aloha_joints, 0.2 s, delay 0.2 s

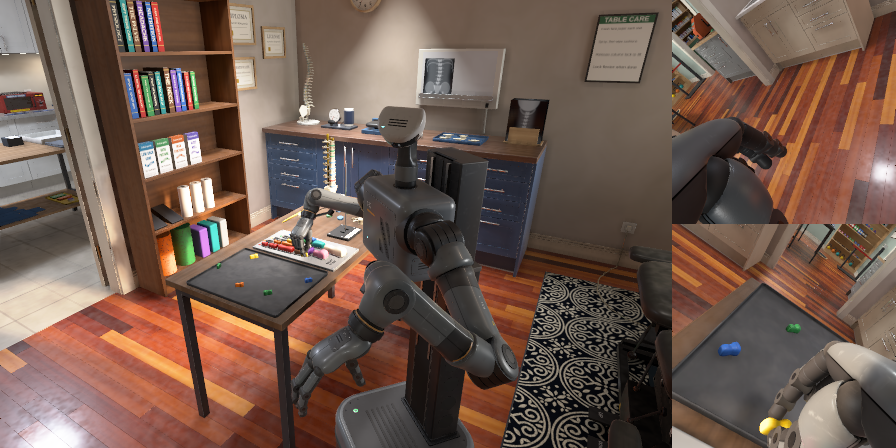R joints -44 29 44 132 85 -86 -50, 248 -455 70, -2 5 -100, 80 59 1, 0, tips 16 37 123, 24 57 125, 6 44 66, -13 41 58. L joints -7 48 37 133 60 -99 11, 422 454 259, 0 0 -100, -100 0 0, 96, tips 17 13 122, 29 -106 123, 6 -107 125, -18 -107 121. Torso joints 588. Base. Camera 586 1006 833, -28 -87 -39, -95 31 -1
[-0.124, 0.842, 0.648, 2.322, 1.054, -1.728, 0.198, 1.00, 0.017, 0.013, 0.122, 0.029, -0.106, 0.123, 0.006, -0.107, 0.125, -0.018, -0.107, 0.121, -0.760, 0.500, 0.773, 2.307, 1.477, -1.494, -0.878, 0.00, 0.016, 0.037, 0.123, 0.024, 0.057, 0.125, 0.006, 0.044, 0.066, -0.013, 0.041, 0.058, 0.588, 0.000, 0.000, 0.000]

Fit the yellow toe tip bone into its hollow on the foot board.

[-0.123, 0.844, 0.648, 2.320, 1.055, -1.729, 0.198, 1.00, 0.017, 0.013, 0.122, 0.029, -0.106, 0.123, 0.006, -0.107, 0.125, -0.018, -0.107, 0.121, -0.745, 0.387, 0.757, 2.350, 1.096, -1.317, -0.380, 0.00, 0.018, 0.046, 0.120, 0.024, 0.049, 0.122, 0.006, 0.045, 0.063, -0.013, 0.041, 0.057, 0.587, 0.000, 0.000, 0.000]
